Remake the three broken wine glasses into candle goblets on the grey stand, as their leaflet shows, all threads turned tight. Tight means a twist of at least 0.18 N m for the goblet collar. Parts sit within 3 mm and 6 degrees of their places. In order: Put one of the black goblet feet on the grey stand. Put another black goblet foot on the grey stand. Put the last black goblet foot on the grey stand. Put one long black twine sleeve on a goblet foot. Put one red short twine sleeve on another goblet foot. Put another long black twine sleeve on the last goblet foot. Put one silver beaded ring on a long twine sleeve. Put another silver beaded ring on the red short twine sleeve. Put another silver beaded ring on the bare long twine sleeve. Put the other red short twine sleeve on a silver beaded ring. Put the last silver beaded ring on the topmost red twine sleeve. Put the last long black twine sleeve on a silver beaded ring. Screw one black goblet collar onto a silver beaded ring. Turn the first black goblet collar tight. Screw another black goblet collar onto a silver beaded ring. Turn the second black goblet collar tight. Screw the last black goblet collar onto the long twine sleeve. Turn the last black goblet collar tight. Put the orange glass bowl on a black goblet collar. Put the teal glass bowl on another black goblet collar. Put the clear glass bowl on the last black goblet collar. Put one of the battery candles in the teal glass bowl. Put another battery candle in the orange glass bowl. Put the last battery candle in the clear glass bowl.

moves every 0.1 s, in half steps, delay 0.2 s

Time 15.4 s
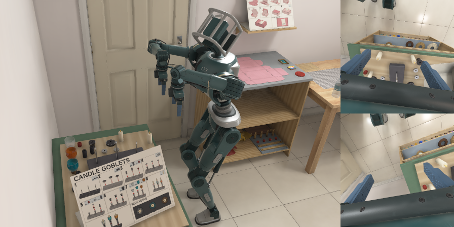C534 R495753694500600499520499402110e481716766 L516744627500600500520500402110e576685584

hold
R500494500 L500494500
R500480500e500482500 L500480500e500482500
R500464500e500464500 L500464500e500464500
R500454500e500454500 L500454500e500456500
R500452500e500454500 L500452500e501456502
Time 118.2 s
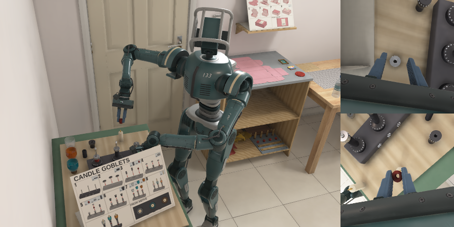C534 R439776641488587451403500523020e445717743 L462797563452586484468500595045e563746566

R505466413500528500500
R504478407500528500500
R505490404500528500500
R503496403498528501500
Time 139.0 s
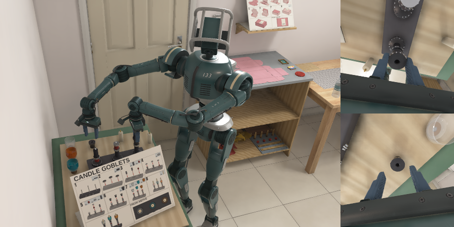C534 R399793626500600499405500532053e436727691 L464778604500600500467500594036e536729582

hold
hold
hold
hold
hold
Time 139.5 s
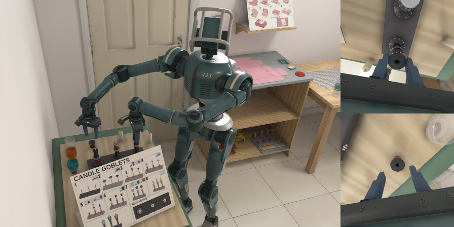C534 R399793626500600499405500532053e436727691 L464778604500600500467500594036e536730582

L502500499500544500500
L502500499500588500500
L500500500500602500500
L500500500500600500500
L500500500499602503500
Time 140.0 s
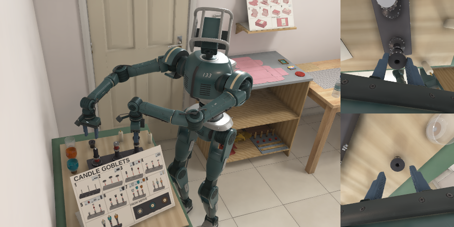C534 R399793626500600499405500532053e436727691 L464778604500600500508500600036e536728582

L500500500499602503500
L501500502498602501500
L501500502498602501500
L501500502499602503500
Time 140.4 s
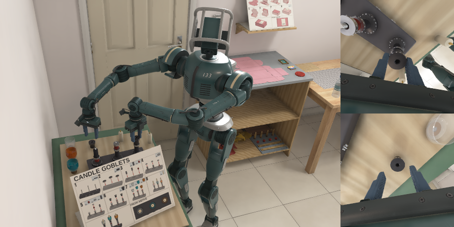C534 R399793626500600499405500532053e436727691 L464778604500600500575500566036e536726581

L501500502499604503500e501498497
L501500502499602503500
L501500502499602503500
L501500502499602503500
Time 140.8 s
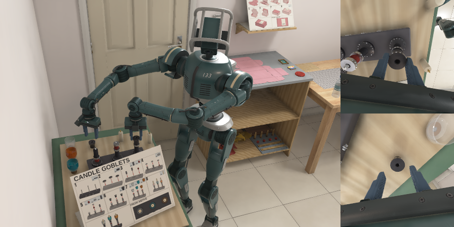C534 R399793626500600499405500532053e436727691 L464778604501600500600499494036e535724581

L501500502499602503500
L501500502499602503500
L503500501499602503500
L503500501501604502500
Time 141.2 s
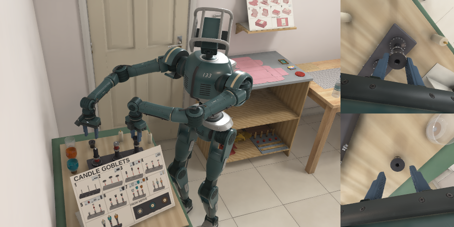C534 R399793626500600499405500532053e436727692 L464778604500600499560499420036e535722580

L503500501501596502500
L503500501501558502500
L503500501500520500500
hold
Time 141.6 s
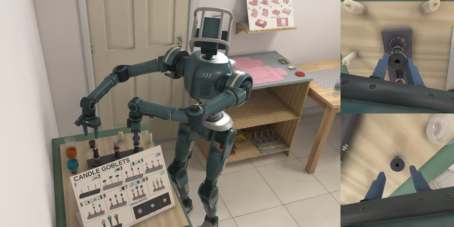C534 R399793626500600499405500532053e436727692 L464778604499600500503500400036e535721580

hold
L503500501502500499511
hold
hold
hold
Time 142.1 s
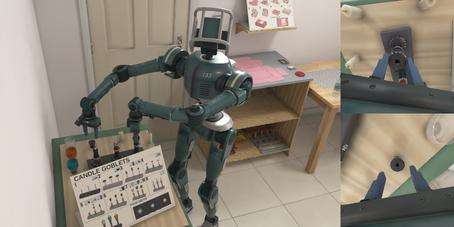C534 R399793626500600499405500532053e436727692 L464778604499600500498500400038e536721580

L500500500499476498500
L500500500499434498500e500512504
L500500500500404500500
L500500500502396499500
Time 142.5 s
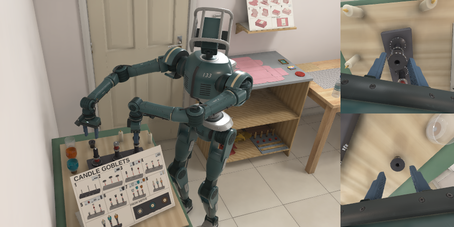C534 R399793626500600499405500532053e436727692 L464778604500600500506500400047e536721580

L500500500502396499500
L498500501502396499500
L500500500502394499500
L500500500499396498500
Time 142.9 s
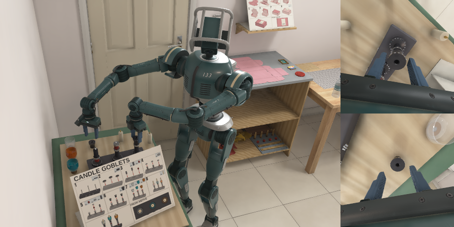C534 R399793626500600499405500532053e436727691 L464778604500600500579500439047e536724580

L500500500499396498500
L500500500502396499500
L502500499502396499500
L502500499502394499500
